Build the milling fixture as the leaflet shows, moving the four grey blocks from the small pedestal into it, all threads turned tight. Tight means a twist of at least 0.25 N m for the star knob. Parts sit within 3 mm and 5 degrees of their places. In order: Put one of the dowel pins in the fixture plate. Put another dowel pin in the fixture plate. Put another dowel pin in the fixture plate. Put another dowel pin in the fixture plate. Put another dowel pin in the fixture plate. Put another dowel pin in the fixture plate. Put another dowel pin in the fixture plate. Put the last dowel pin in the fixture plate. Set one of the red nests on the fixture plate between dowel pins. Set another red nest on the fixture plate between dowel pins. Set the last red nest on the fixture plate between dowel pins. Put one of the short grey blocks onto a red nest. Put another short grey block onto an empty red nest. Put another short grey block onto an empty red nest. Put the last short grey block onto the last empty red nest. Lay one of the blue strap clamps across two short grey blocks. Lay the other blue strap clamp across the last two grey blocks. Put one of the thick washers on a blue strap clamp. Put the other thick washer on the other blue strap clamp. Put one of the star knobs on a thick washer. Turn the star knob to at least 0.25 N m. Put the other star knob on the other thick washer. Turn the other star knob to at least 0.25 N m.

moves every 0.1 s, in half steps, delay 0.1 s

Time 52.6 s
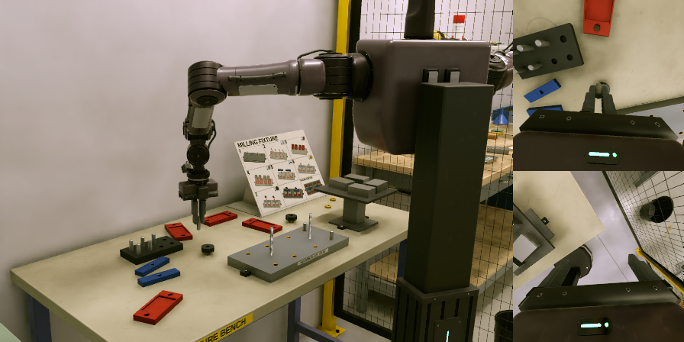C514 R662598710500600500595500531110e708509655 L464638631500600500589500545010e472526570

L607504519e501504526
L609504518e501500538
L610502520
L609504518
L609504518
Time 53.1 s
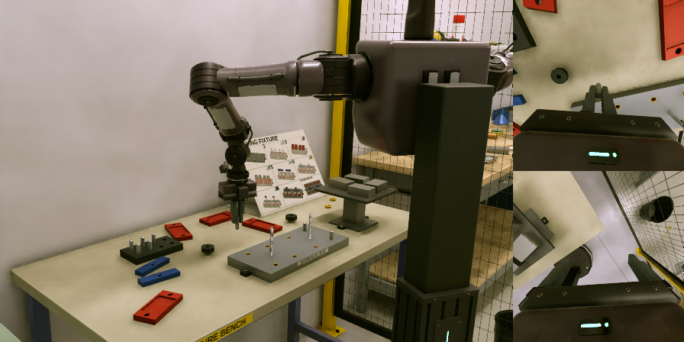C514 R663598710500600500595500531110e708509655 L494639637500600500589500545010e472527579

L607504519
L605506517
L597512517e523520571
L584516513e525516567
L565518510
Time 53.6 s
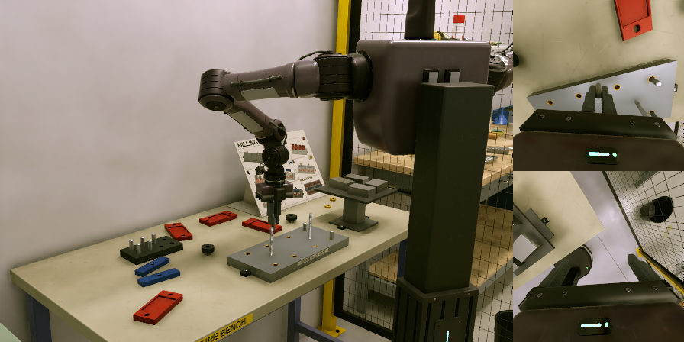C514 R663598710500600500595500531110e708509655 L523643642500600500589500545010e477532597

L548516507
L531512504
L516508501
L506504499
hold
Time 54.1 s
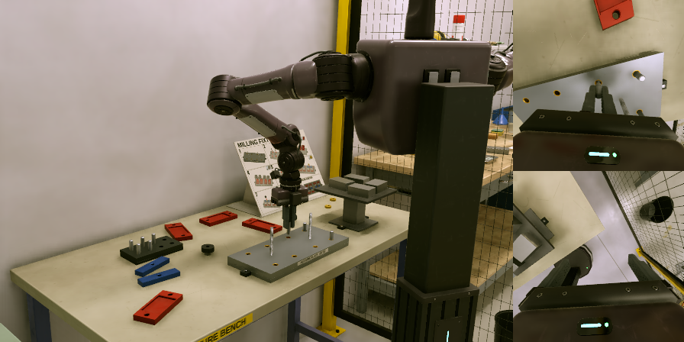C514 R663598710500600500595500531110e708509655 L529645644500600500589500545010e481536603

L500498498
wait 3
L497500496
hold
L497500496
hold
hold
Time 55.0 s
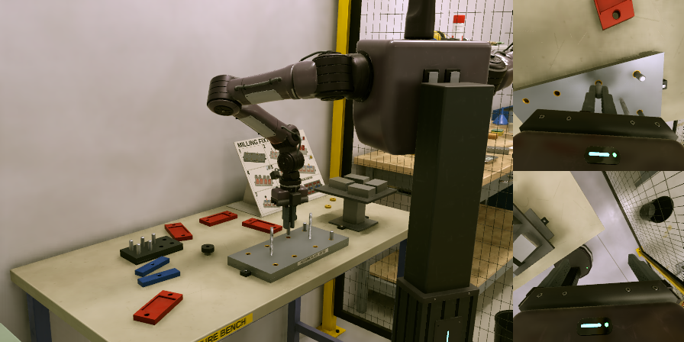C514 R663598710500600500595500531110e708509655 L529645643500600500589500545010e481536603

hold
L500500498502500500500
L499506496
L499510496
L500510498
L500508498
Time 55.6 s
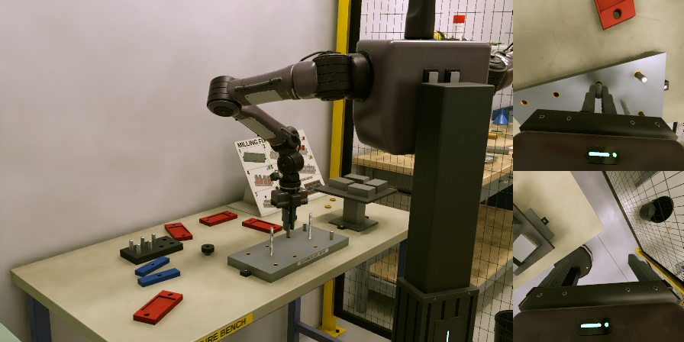C514 R663598710500600500595500531110e708509655 L529648643500600500589500545010e481537603

L499508496
L500508498
L500508498
L500508498
L500508498
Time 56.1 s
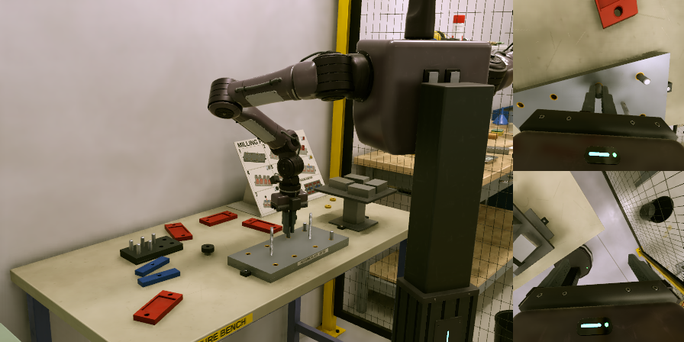C514 R663598710500600500595500531110e708509655 L529650643500600500589500545010e481538603

L500510498
L500510498
L500506498
hold
hold
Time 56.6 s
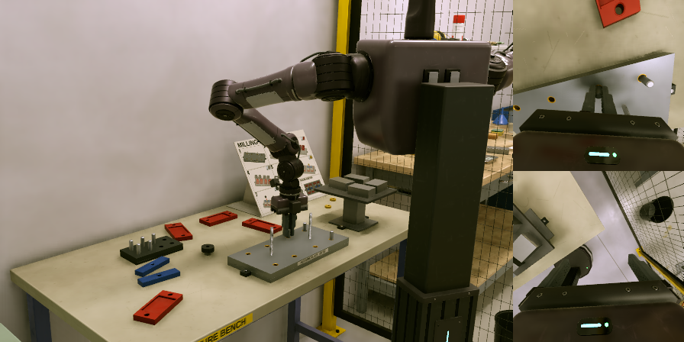C514 R663598710500600500595500531110e708509655 L529652643500600500589500545010e482539603

L500500498500500500520
hold
hold
hold
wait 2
L499492496
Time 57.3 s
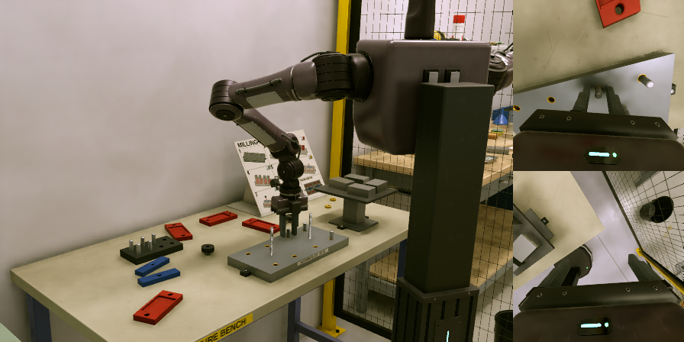C514 R663598710500600500595500531110e708509655 L529652643500600500589500545030e482539603

L499476496
L498456498
L500436498e489468494
L493424497500502500500e486460488
L477424496500506500500e481456477
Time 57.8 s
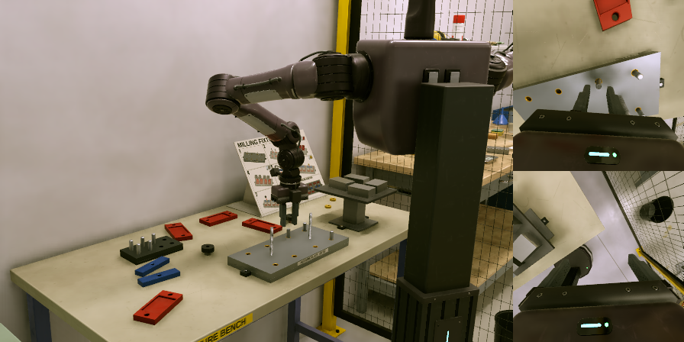C514 R663598710500600500595500531110e708509655 L528639643500600501590500545030e479533600

L450440495500512500500
L419468493500520500500
L397490493500524500500
L389500492500526500500
L389500492500528500500
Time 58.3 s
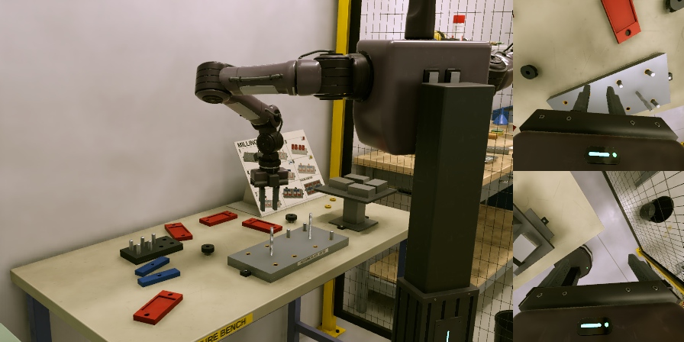C514 R663598710500600500595500531110e708509655 L506630642501600501596499527030e473526585

L391500492500528502500
L391500494500526502500e495486474
L391498494498526502500
L391498494500528502500
L393500492500528500500
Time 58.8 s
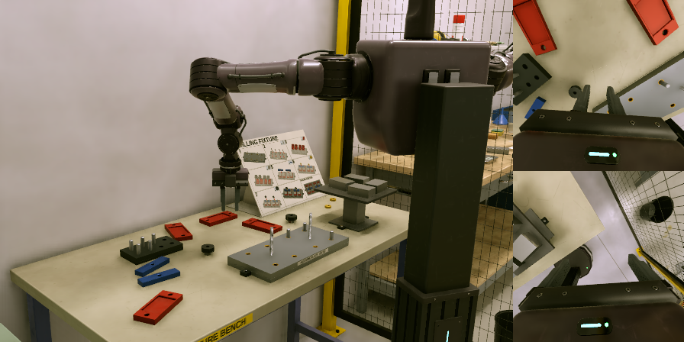C514 R663598710500600500595500531110e708509655 L476631641500600501600500502030e472523576

L393498492500526500500
L391498494500526502500
L397502493500526502500
L411508494500524502500e503498538
L426512495500520502500e504504542
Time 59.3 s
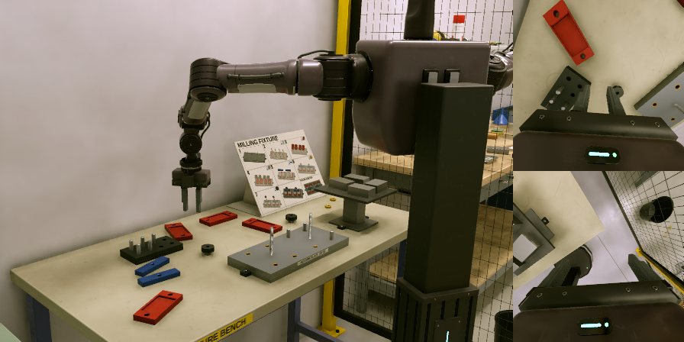C514 R662598710500600500595500531110e708509655 L448632639501600501597500478030e472523580

L440514497500514502500
L458516496500510500500
L475512497500506500500
L487506496500504502500
L495502497
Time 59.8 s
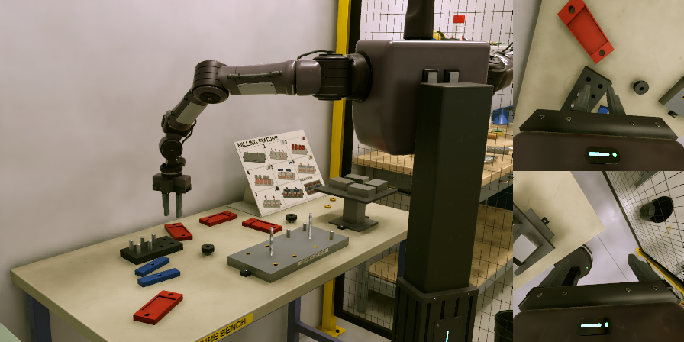C514 R662598710500600500595500531110e708509655 L437635639500600500595500469030e473526586

hold
hold
hold
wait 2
L506496499
hold
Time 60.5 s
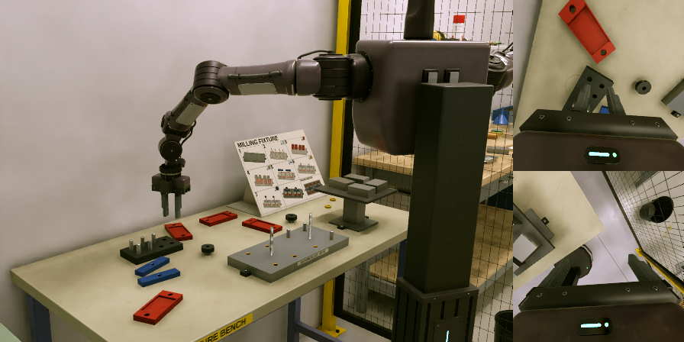C514 R662598710500600500595500531110e708509655 L437635639500600501595500469030e473526586

hold
L502498498
hold
B500503500
B498512500
B495525499
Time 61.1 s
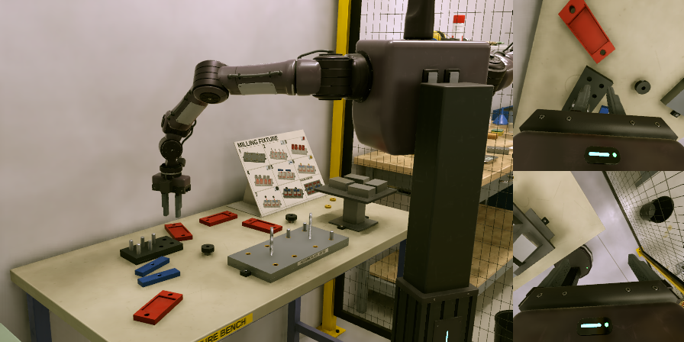C514 R661599709499600500595501531110e707509654 L435635638499600500595501468030e472526585

B493534499
B494534500
B496525500
hold
hold
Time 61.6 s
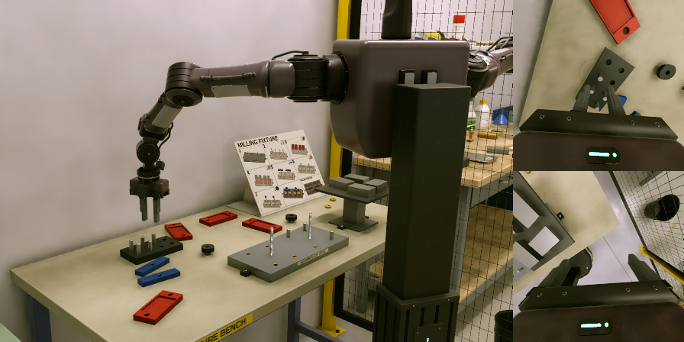C514 R645597701501600501595499531110e694509647 L420637630501600501595499469030e459526578

hold
hold
hold
hold
hold
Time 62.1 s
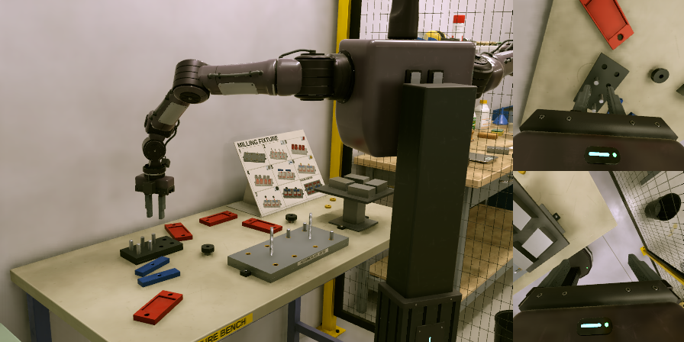C514 R649598702500600500595500531110e695509647 L423635632500600501595500468030e460526579

hold
hold
hold
L506506499
L503518495
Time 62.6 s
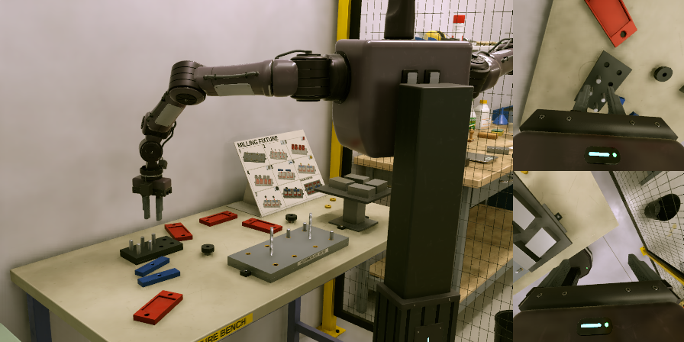C514 R649598702500600500595500531110e695509647 L423637632500600500595500468030e460526579

L501526496
L502526498
R500498498 L504520497498500500500
L504510497
L504504497
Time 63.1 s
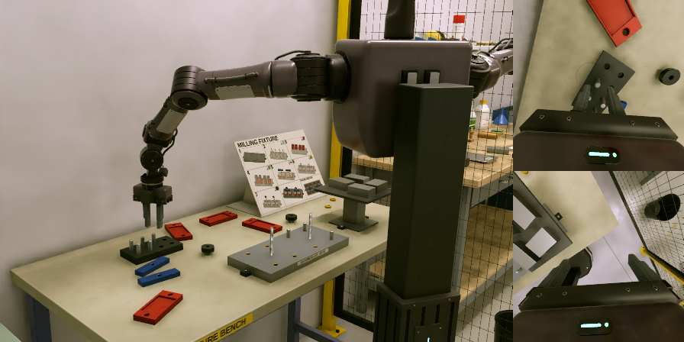C514 R649598702500600500595500531110e695509647 L423642632500600499595500468030e461529582

hold
hold
hold
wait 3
L502496498
hold
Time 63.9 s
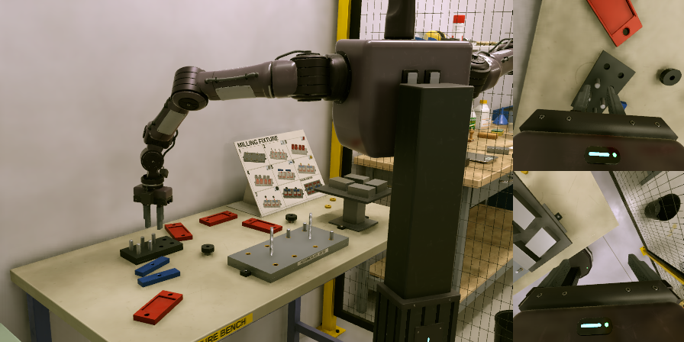C514 R649598702500600500595500531110e695509647 L423642632500600499595500468030e461530582

hold
hold
L500510498502498500500
L498524498
L498540498
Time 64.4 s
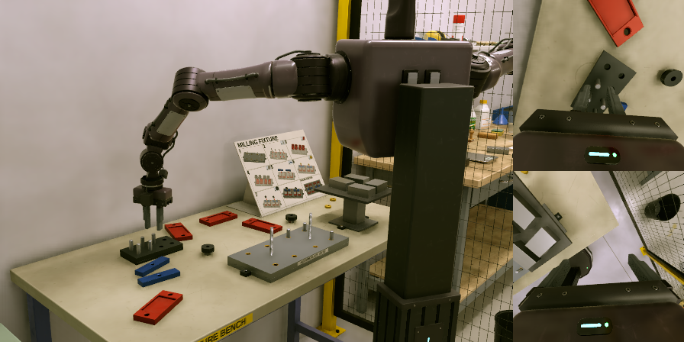C514 R649598702500600500595500531110e695509647 L423646632500600500595500469030e461531583

L500548498
L502536498
L502516498
L502504498
hold
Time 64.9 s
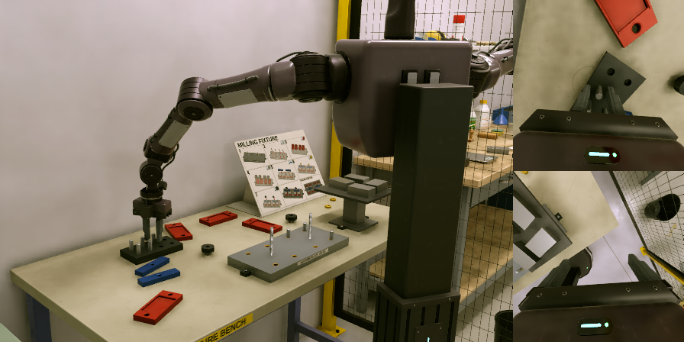C514 R649598702500600500595500531110e695509647 L423653632500600500595500469030e463537586

hold
hold
L502498498500500500470
hold
hold
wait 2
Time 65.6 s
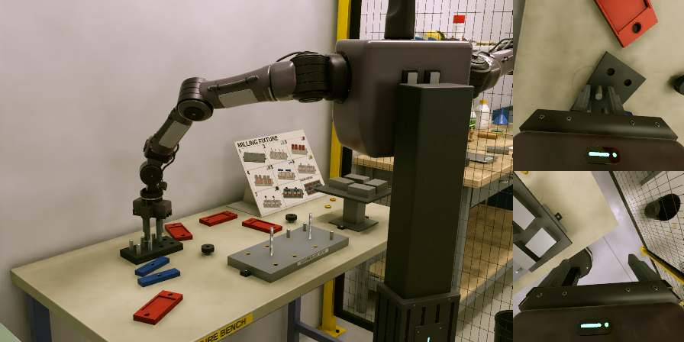C514 R649598702500600500595500531110e695509647 L423653632500600500595500469019e463537587

hold
hold
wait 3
L504480497
L504460497
L506440497
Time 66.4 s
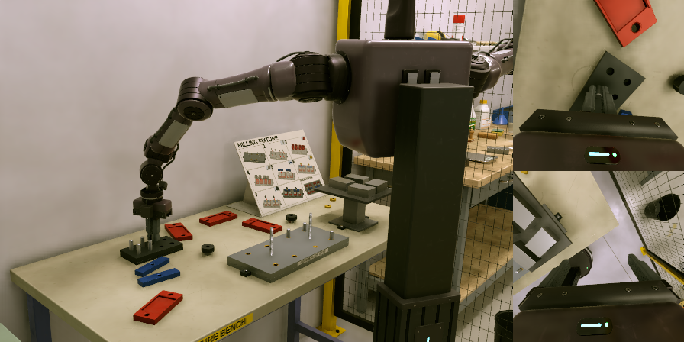C514 R649598702500600500595500531110e695509647 L423651632500600500595500469010e462534584

L518430497
L552440496e485460462
L588462494e488470457
L606482492e493482463
L610492492
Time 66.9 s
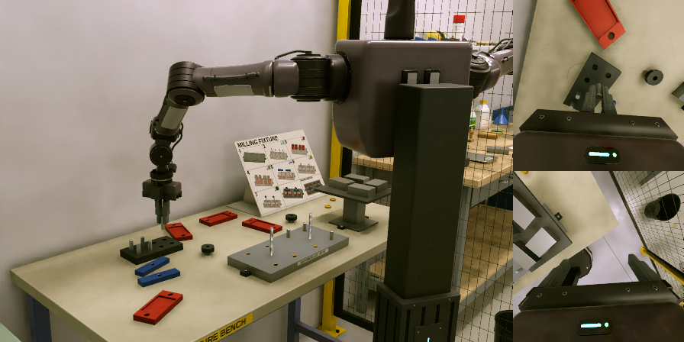C514 R649598702500600500595500531110e695509647 L436637631499600501595501469010e458525572

L612500491
L612502491
L613504493
L610504492
L610502492e502502524
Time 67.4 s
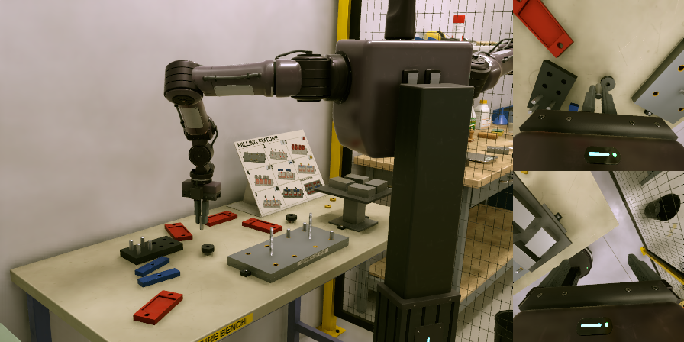C514 R649598702500600500595500531110e695509648 L467638629500600500595501469010e458526569

L612502491500502498500
L613502493
L612502491
L610502492
L608502492e519516568
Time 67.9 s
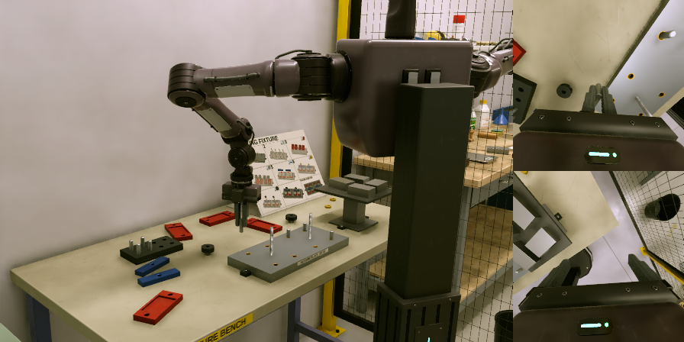C514 R649598702500600500595500531110e695509648 L497638628500600500595500469010e460529579

L610502492e524516577
L611502494
L610504492
L608506490
L598510492e555534575
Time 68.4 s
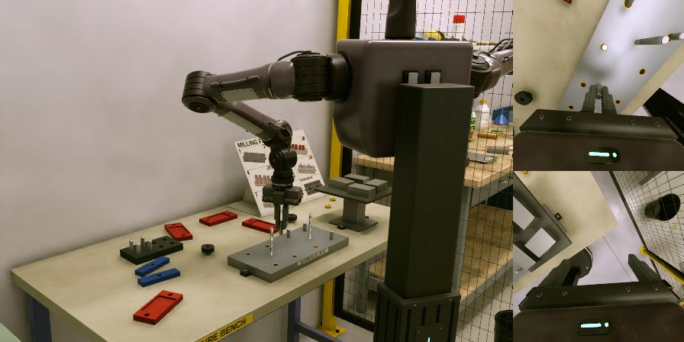C514 R649598702500600500595500531110e695509648 L531640626500600500595500469010e470536600

L586514492e555530567
L566516494
L548516495
L530512496
L518508497
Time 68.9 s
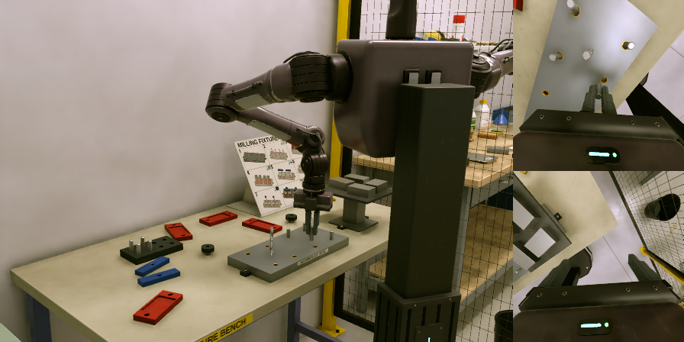C514 R649598703500600500595500531110e695509647 L547644625500600500595500469010e481543612

L507504497
hold
hold
hold
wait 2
L496500499
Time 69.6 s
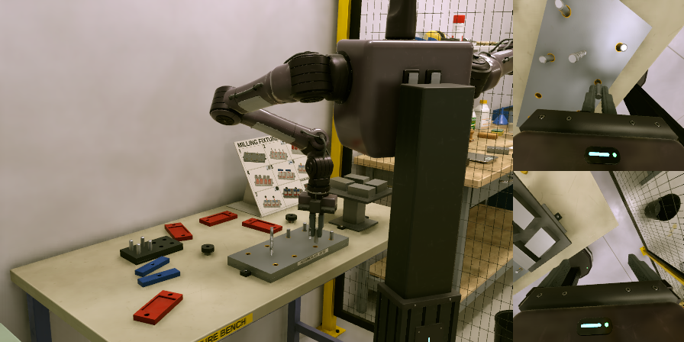C514 R649598702500600500595500531110e695509647 L549645625500600500595500469010e482544613

hold
hold
hold
L499502496
L497506496
L498510498502500500500
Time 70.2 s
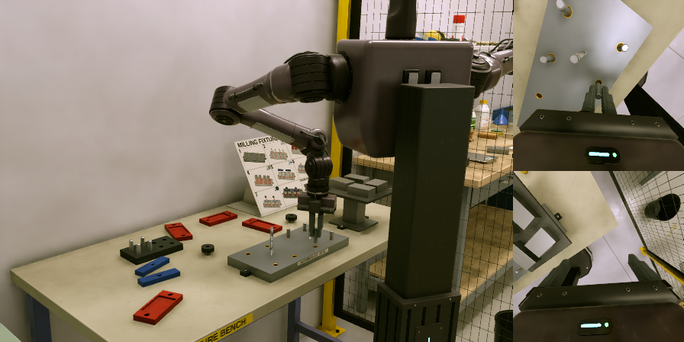C514 R649598702500600500595500531110e695509647 L548645625500600500595500469010e482545613

L498510498
L497510496
L499508496
L500508498
L500508498
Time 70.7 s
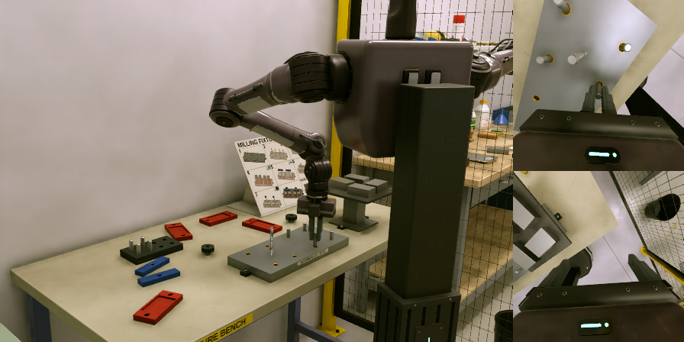C514 R649598702500600500595500531110e695509647 L548648625500600501595500469010e482546612

L500508498
L497510496
L497510496
L497510496
L497508496
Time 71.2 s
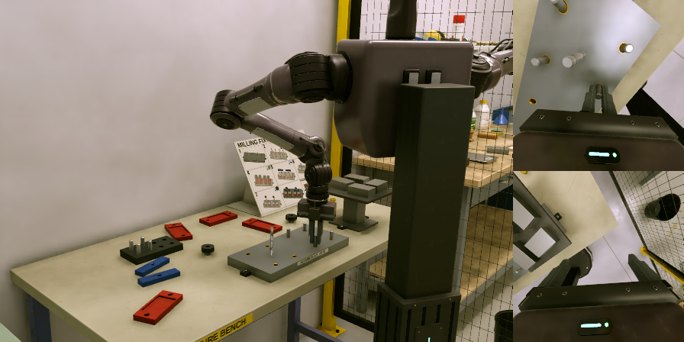C514 R649598702500600500595500531110e695509647 L548651625501600501595500469010e482547612

L497508496
hold
hold
L497500496500500500520
hold
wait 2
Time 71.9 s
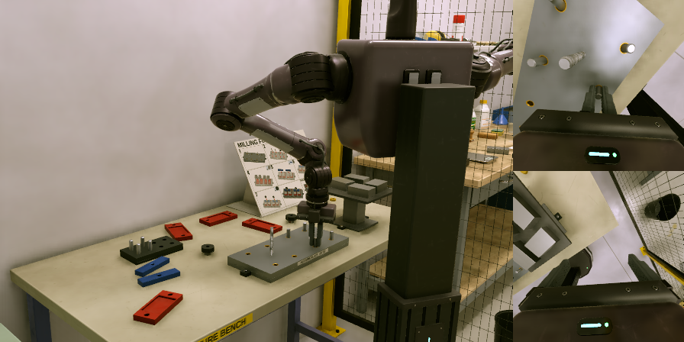C514 R649598702500600500595500531110e695509648 L548652625501600501595500469013e482548611

hold
hold
L500496500
L500482500
L500464498e497478507
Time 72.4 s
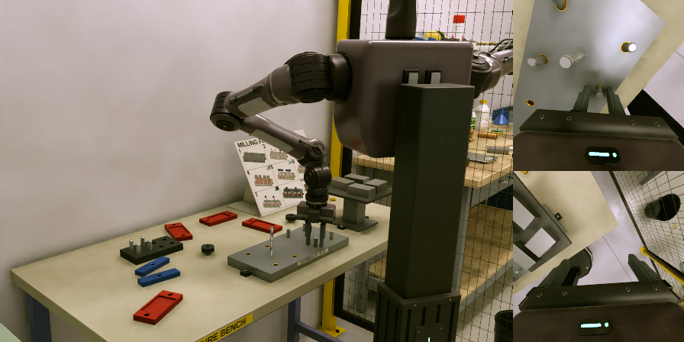C514 R649598702500600500595500531110e695509648 L548652625500600501595500469030e482547612

L499444496e494466509
L497430496
L487424498
L470426502500496500500
L440454503498492500500
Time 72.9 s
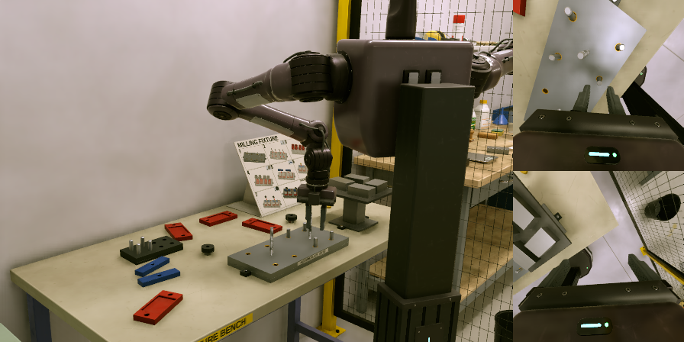C514 R649598702500600500595500531110e695509648 L545633625501600501595500470030e477537611

L410484507498490500500
L396498509500488500500
L394500510500488500500e453472423
L396500507500488500500e462470428
L398498509500488500500
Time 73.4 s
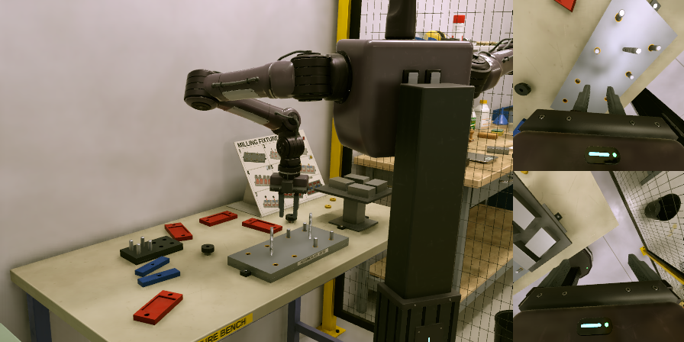C514 R649598702500600500595500531110e695509648 L521630628501600500598499479030e463529590

L398498509500488500500
L398500509500488502500
L398500509500488502500
L398498509500488500500
L396498509500488500500
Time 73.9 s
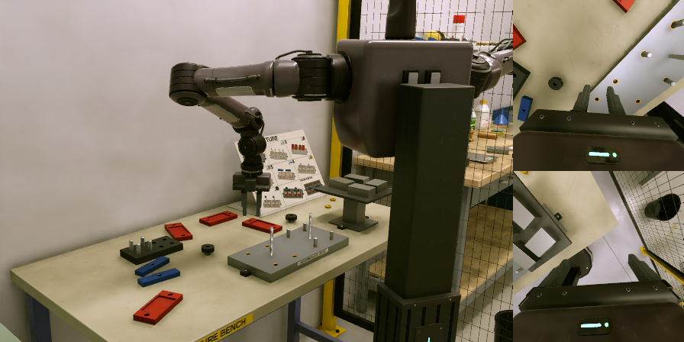C514 R649598702500600500595500531110e695509647 L493630631500600500600500490030e459526574

L396500509500488500500
L398500509500488502500e499492492
L400498508500488502500e500494498
L400498508500488500500e499496508
L400500508500488500500
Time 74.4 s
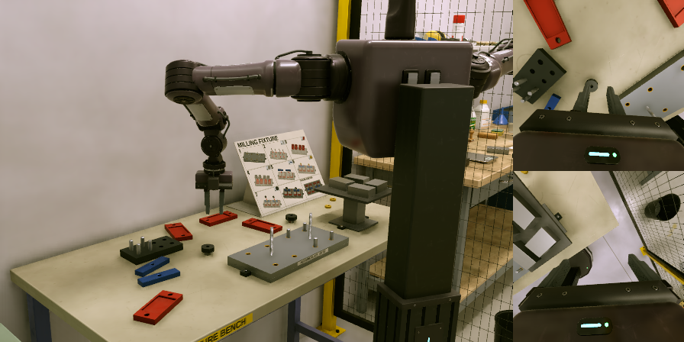C514 R649598702500600500595500531110e695509647 L462631634501600500600499503030e458524570

L410506509500490502500
L424512506500492502500
L442516505500494502500
L458518504500494500500
L472514501
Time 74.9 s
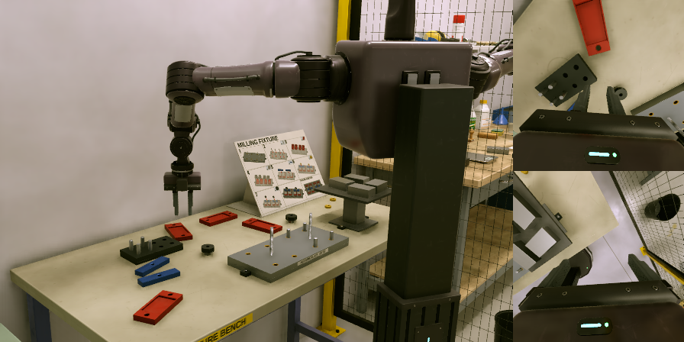C514 R649598702500600500595500531110e695509647 L444634636500600500600500510030e459526574

L484506499500498502500
L494502499
hold
L502498498
hold
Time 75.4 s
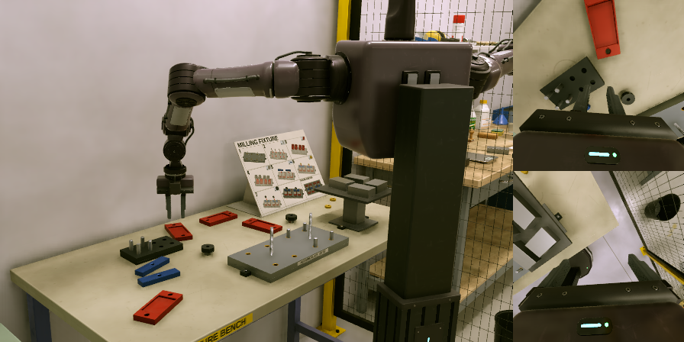C514 R649598702500600500595500531110e695509647 L440636637500600500599500511030e459527576

hold
hold
hold
L504498497
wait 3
B498504501
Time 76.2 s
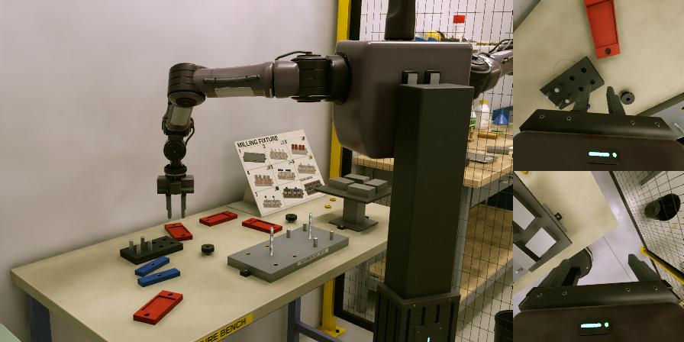C514 R649598702500600500595500531110e695509647 L440636637500600500599500511030e459527575

B492515501
L499498496 B485529501
B480539501
B478542501
B480538501
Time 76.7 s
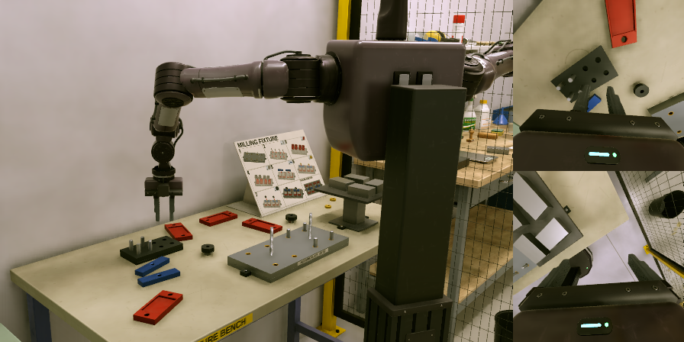C514 R636598690500600500595500531110e683509635 L428635623500600500599500512030e447527562

B486527501
hold
hold
hold
hold
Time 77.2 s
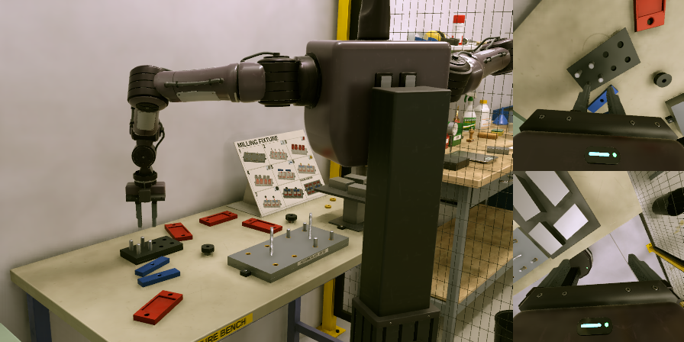C514 R632599686500600499595501531110e677510630 L423635619500600500599500512030e441527558

hold
hold
hold
hold
hold
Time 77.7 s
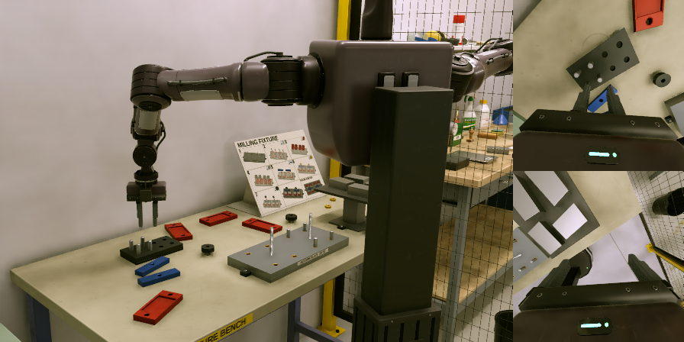C514 R630597684500600500595500532110e677509630 L422636617500600500599500512030e441527557

hold
L506508501
L506520497
L506526497
L504526499
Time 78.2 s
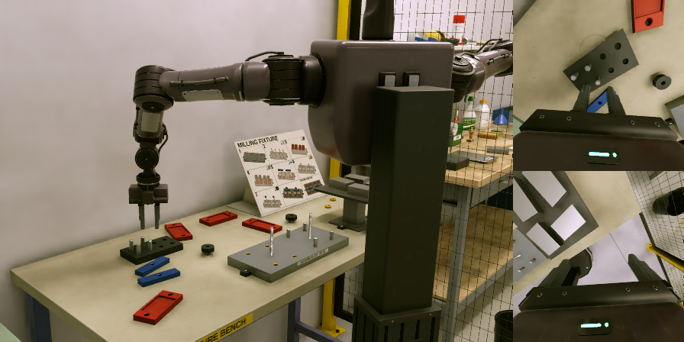C514 R631598685500600500595500531110e677509630 L423639618500600500599500512030e442528558

L504520501
L504512501
hold
hold
hold
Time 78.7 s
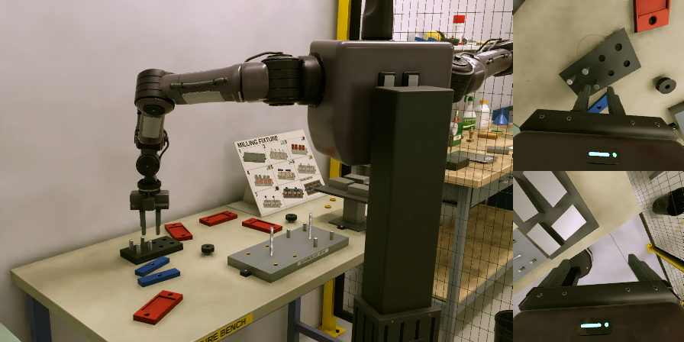C514 R631598685500600500595500531110e677509630 L424643619500600500599500512030e442530560

hold
L497504494
L494510491
L497516493
L499522496
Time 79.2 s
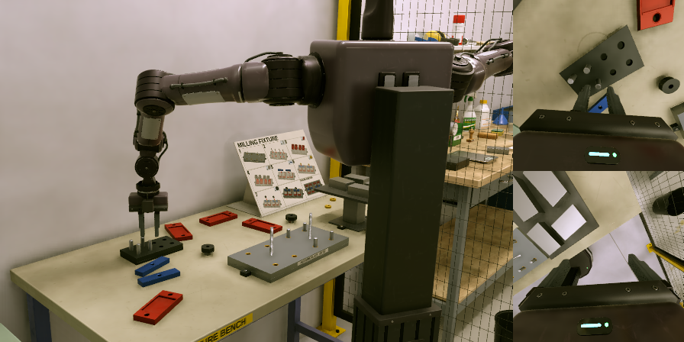C514 R631598685500600500595500531110e677509630 L423645617500600500599500512030e442531560

L502532498
L504540497
L502530500
L500516498
L502504498
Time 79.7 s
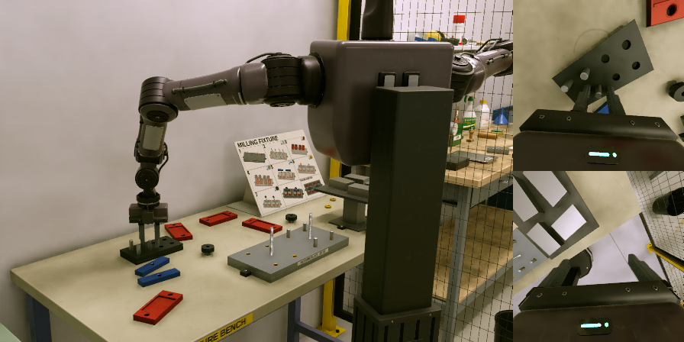C514 R631598685500600500595500531110e677509630 L423653618500600500599500512030e444535563

hold
hold
hold
L500498500500500500470
hold
L502498498
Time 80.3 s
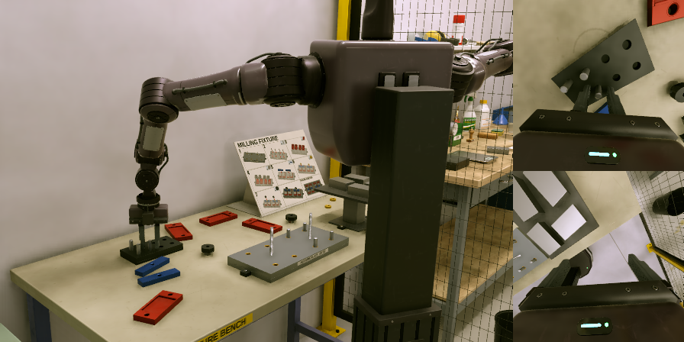C514 R631598685500600500595500531110e677509630 L423653618500600500599500512030e444535564

hold
hold
hold
hold
hold
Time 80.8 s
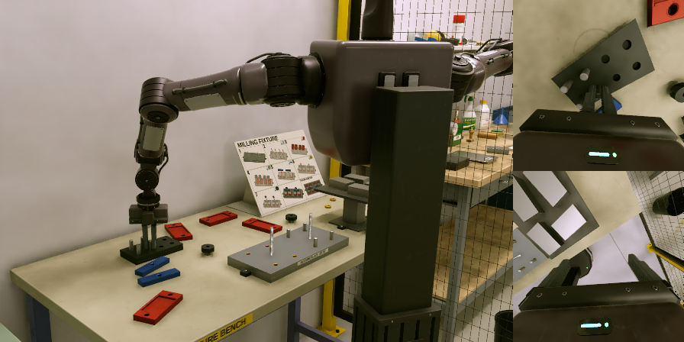C514 R631598685500600500595500531110e677509630 L423653618500600500599500512010e444535563

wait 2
L502480498
L502460498
L506442499
L518432499e491468483
L553442502e493470485
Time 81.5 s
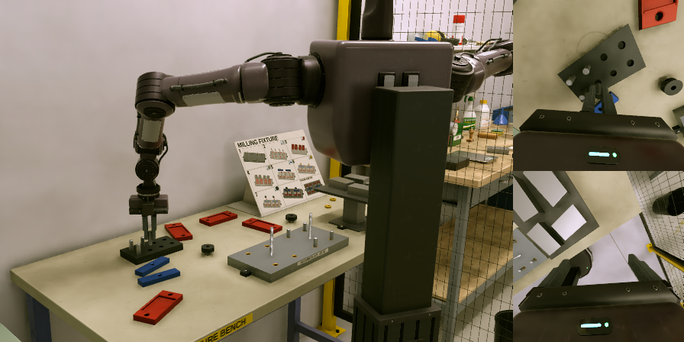C514 R631598685500600500595500531110e677509630 L426640618500600500599500512010e442529558

L588464504
L607484507
L609496508
L609504506
L611504508
